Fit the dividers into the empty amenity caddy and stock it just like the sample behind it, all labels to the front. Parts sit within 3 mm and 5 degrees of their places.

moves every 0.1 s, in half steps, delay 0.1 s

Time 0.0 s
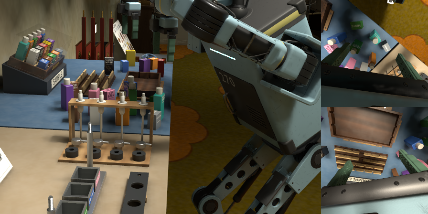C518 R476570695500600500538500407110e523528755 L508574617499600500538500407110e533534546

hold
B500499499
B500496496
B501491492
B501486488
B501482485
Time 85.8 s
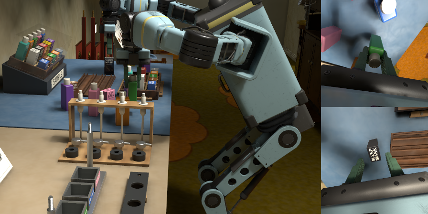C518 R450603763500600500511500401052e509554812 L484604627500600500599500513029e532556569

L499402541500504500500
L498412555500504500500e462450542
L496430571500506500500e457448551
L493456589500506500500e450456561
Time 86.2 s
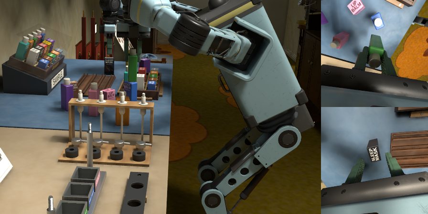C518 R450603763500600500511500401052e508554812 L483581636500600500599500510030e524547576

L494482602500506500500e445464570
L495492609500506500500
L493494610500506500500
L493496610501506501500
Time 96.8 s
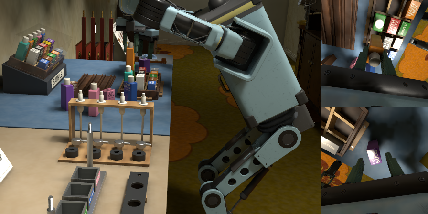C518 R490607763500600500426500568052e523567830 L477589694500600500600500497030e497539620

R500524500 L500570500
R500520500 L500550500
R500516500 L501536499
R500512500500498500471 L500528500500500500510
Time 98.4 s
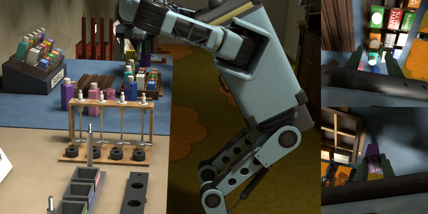C518 R490601759500600500462500592029e520563827 L477593689499600500598501478053e497542616

R499484474500568500500 L501500456499572499500e512508462
R500484476499568501500 L503500458499574499500
R500484476500568503500e486478481 L504502456500574500500
R500484476500568500500e484478482 L504502456500572500500
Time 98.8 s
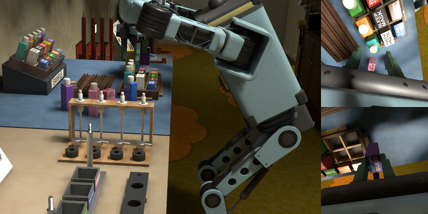C518 R490598753500600500512500599029e516560823 L478592680499600500572501430053e500545607

R500484473500566500500e487478482 L503500458500572500500
R500486473499566501500e486482478 L501502456499574499500
R500490473499568501500e487482479 L501502456499574499500
R500494473500568500500e487482479 L503502458500572500500
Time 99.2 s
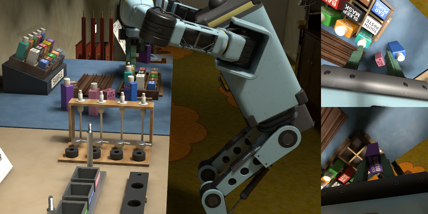C518 R490594747500600500559500581029e513555819 L479592670500600500524500403053e503549598

R499498472500568500500e486486478 L503502458500572500500
R500506470500568500500e486490478 L504504456500572500500
R500510473499566501500e490490482 L501502456500572500500
R500516476499564501500e491496487 L503506455499572499500
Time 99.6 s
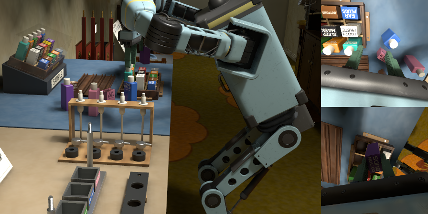C518 R490594741500600500592499540029e510552814 L479593660500600501469501405053e508552590

R500528482499556501500e490506485 L503506452500560500500
R501534486500542500500e492508491 L503506452500542500500
R502524493500524500500 L503504470500522500500
L501500492
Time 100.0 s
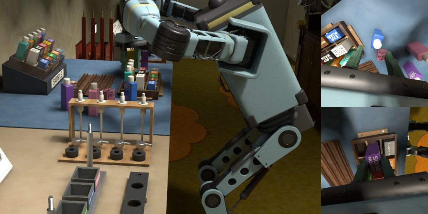C518 R490599737500600500600500503029e508553811 L480594651500600501433500425053e514556583

hold
hold
R497516500499500499500 L500520500
R497534500497502497500 L497538500
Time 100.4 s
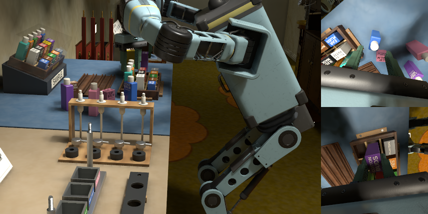C518 R490600736500600500600500496029e508553811 L480594649500600500429500430053e514556582

R499540501 L497554500
R499538501 L500562500
R500532500 L503554500e501514499
R500526500500500500511 L500538500499500501470e500508500
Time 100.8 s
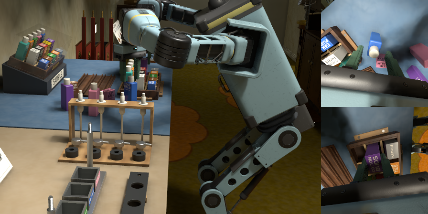C518 R490608737501600499600499495029e507558811 L480605649500600500429500430053e514562581

R500514500 L500518500
hold
L500498500
L500500500
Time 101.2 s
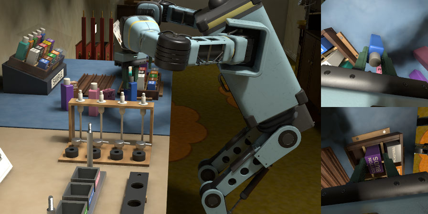C518 R490612736501600499600499495040e507559812 L480610649500600500429499430030e515563581

hold
R500494500 L500496500
R500470500 L500478500501500499504
R498446504500496500512 L500456503500498500500
R491446532500484500500 L500432516500490500500
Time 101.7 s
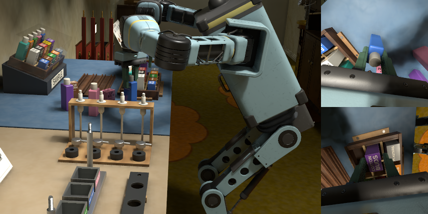C518 R490609736501600499600499495040e507558811 L480608649500600500429500430029e515562581

R485462564500470500500 L500414530500476500500
R481484581500452500500 L499408544499456499500e473446542
R478498586500438500500e548512557 L500410554499438499500e474438547
R479502588500430500500e548512554 L501414555500430500500e477438552
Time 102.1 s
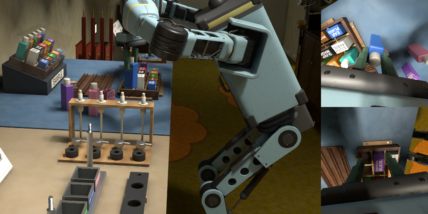C518 R487601748501600499598499518052e514556820 L480591655500600500444500417030e511554587

R479502588501428501500 L499420557499428501500e488424553
R478504586501430501500 L500446572499428501500e488428562
R478504586501430501500 L499474589500428500500e478448575
R476502588501428501500 L498492598500426500500e477462579
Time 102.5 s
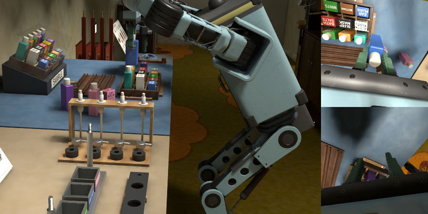C518 R483601765501600499580500560052e524560831 L480576666500600499488499401030e506538600

R478504586501428499500 L500498599501426501500
R478502586501428499500 L500500599501426501500
R476502588501428501500 L500500599501428501500
R476504591501430501500 L500500599501428501500
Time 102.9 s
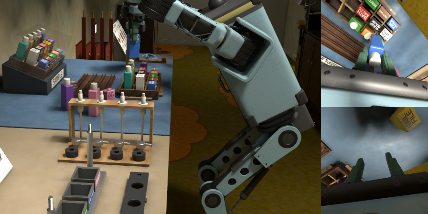C518 R477602787501600499531500595052e533562837 L479574690500600500549499413030e501531618

R479504591503434500500 L501500601500426500500
R481502578501454499500e521498511 L500502599500426500500
R484502560500478500500 L498506598500428503500
R491500532501490501500 L500524594500432503500
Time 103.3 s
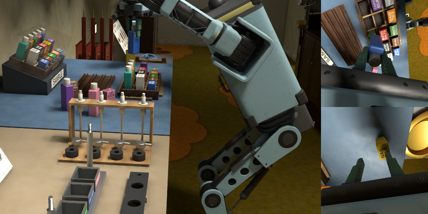C518 R472603806501600500486500599052e538564841 L479574713501600500588499452030e500527640

R498500510 L502542589501440501500
L500546572501462501500
L500538554501482501500
L500522530
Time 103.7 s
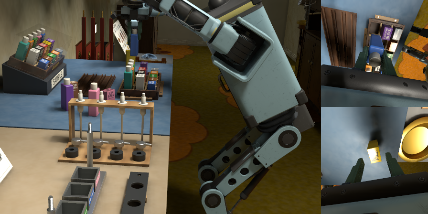C518 R471603811500600500481500598052e539564841 L479580730500600500600500491030e501529659

L499506508500498500500
L499500499
hold
hold
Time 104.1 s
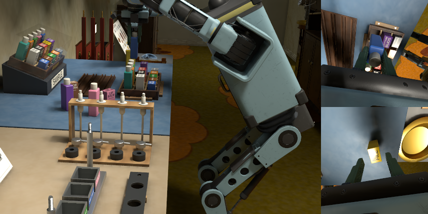C518 R471603811500600500482500598052e539564841 L479584736500600500600500497030e501531663

hold
R503508500 L500520500
R503518500 L499544499501500499500
R501528501 L499568499
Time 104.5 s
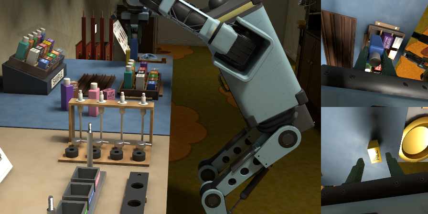C518 R471604811500600501482499598052e540564841 L479587736500600500600500496030e501531663

R501532501 L499578499
R503534500 L500572500
R501530499497498500500 L503556500
R500522500 L503540500
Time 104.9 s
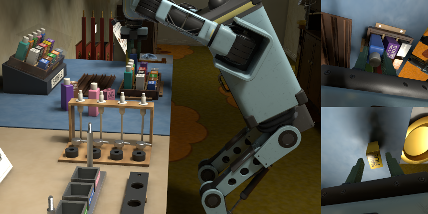C518 R472611811500600500481500598052e541566842 L478603736500600500600500497030e497539662

R500516500500500500471 L500530500500500500510
R500510500 L499516501500500500506
L500504500
hold
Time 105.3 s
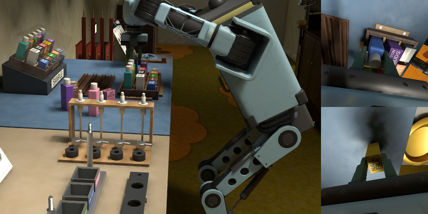C518 R472614811501600500481500598034e541567842 L478609736500600500600500497036e496542662

hold
hold
R500496500 L500496500
R500478500 L500476500e507482499
R502458496500502500500 L499454499
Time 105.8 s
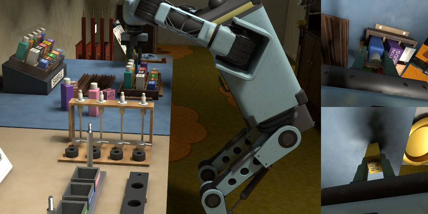C518 R472614811500600500481500598029e541567842 L479608736500600500600500497036e496542662

R506444473500510500500 L500444500
R510438445500520500500e481472490 L499446496500498500517
R515442420501538501500 L492452467500490500500
R519450406500554500500 L484464437500478500500
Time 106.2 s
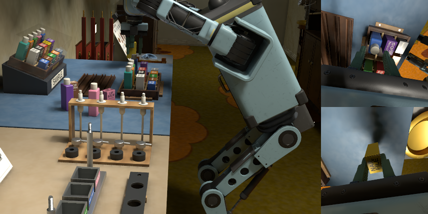C518 R473601803500600500493500600029e539563841 L478596734500600500600500498048e498536662

R520456399500562500500 L478480418500456500500
R519456401500564500500 L477494414500438500500
R519456403499566501500e454466463 L477500416500432500500e506476428
R520456402499566501500e454460458 L479500419499430499500e511474434
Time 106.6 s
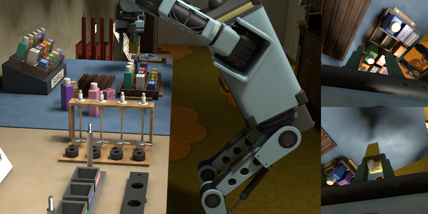C518 R477591781500600500538500592029e530558835 L474592717500600501594500534053e498531646

R520456402499566501500e453462453 L481500421499430499500
R519458401499566499500e458446446 L481502421499430501500
R519462401499566499500e465434443 L478500421499430501500
R520468399499566501500e466442437 L478498421500430500500e511500437
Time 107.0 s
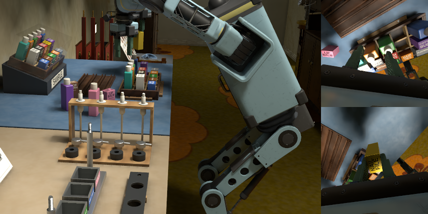C518 R482581758500600500578500562029e520548824 L470592699500600500563500578053e501526632

R521482396499566501500e463454431 L481500421499430499500e507512435
R519498395499566501500e463462426 L481502421499430499500e507518435
R518516399499562501500e465474427 L479502422500430500500e511518437
R517532408499552501500e469486431 L478502421500430500500e515512441
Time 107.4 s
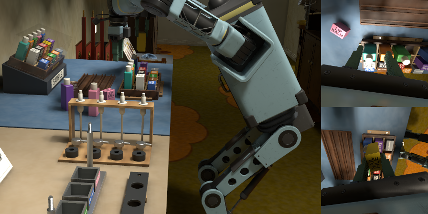C518 R487578735500600500598500518029e512537809 L465592681500600501514499599053e504527618

R512544436499534501500e476500452 L479500422499430501500e515518444
R508548464499516501500e483510475 L479500422497428500500
R504532486499506499500 L479502422499430499500e517520447
R500510497 L479500422500430500500e516526449
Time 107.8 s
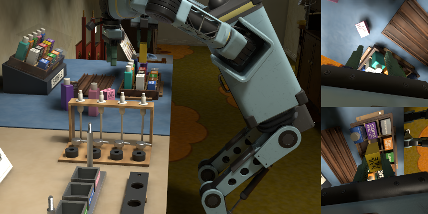C518 R489587723500600500600500496029e506536798 L462593666500600500467500594053e507531605

R500502500 L481504421500430500500e520516456
L479502422499430501500e520516459
L479502422499430501500e518522460
L478504421500430500500e519518464
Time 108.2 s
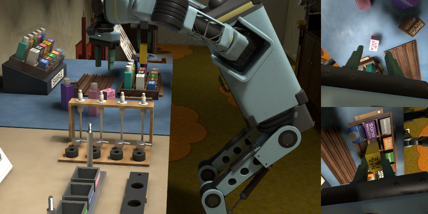C518 R489588723500600500600500495029e506537797 L457593646500600500419499558053e512535594

L477504414499434499500
L476502409500442500500
L479502419500462500500
L484502437499482501500
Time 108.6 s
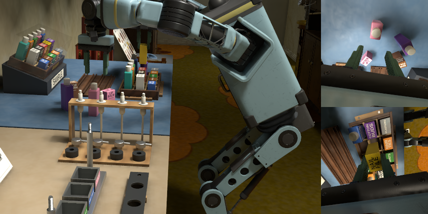C518 R489588723500600500600500495029e506537797 L452594627500600501401500515053e516539587

L491502465
hold
L500500500499500499500
hold
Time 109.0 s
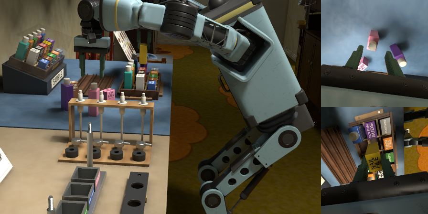C518 R489588723500600500600500495029e506537797 L450594621500600500401500510053e518540584

L499500501500500500500
R500504500 L501502501
R501520499 L504510502
R501540499499500499500 L507522499
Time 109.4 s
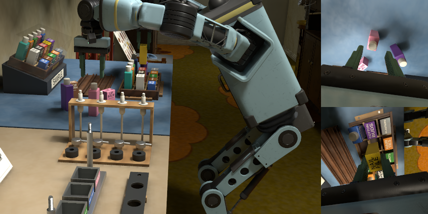C518 R489589723500600500600500496029e506537797 L451595621500600500401500510053e518540584

R501562499 L506538498
R500574500499500499500 L501548499
R500566500 L500550500
R500552500e494520500 L500544500e496512498
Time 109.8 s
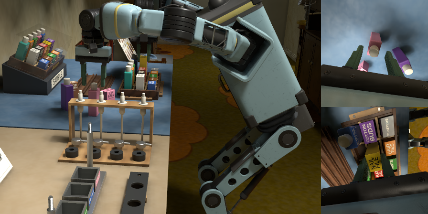C518 R489603722501600500600499495029e503544798 L452603621500600500401500510053e518544583

R500538500 L500534500e499508499
R501526499500500500511 L501522501501500501470e499506499
R500514500 L500512500
R500504500
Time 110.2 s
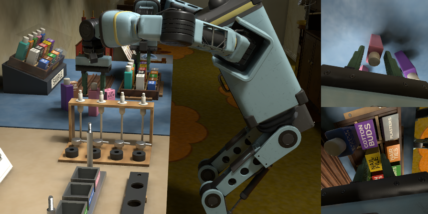C518 R489611722501600500600499495035e502548798 L452610621500600500401500510040e517546582

hold
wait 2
R500494500 L500496500
R500470500 L500478500500500500504
R499442501500500500530 L501456504500502500500
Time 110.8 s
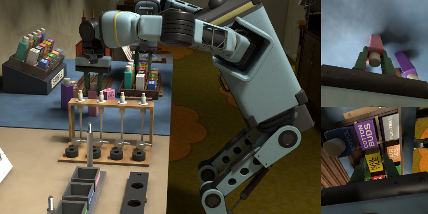C518 R489610722501600500600499495040e502548798 L451610621500600500401500510030e517546582

R498428513 L508442525500512500500
R498428528 L514436549500524500500
R497446556e532478549 L517442565500544500500
R496468581e543490569 L520454571499562499500
